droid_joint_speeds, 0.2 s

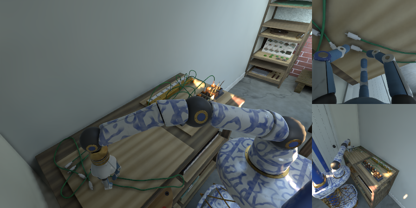R joints -42 66 23 41 -22 76 -147, 472 487 892, 0 -1 -100, -91 -41 1, 36, tips 0 -47 146, 13 8 147, -13 8 147. Torso joints 521. Base. Camera 99 584 1537, 55 -55 -63, -72 -69 -3

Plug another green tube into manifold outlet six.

[0.06, -0.07, 0.04, 0.29, -0.07, -0.27, -0.25, 0.75, 0.000, 0.000, 0.000, 0.000, 0.000, 0.000, 0.000, 0.000, 0.000, 0.000, 0.000, 0.000, 0.00]
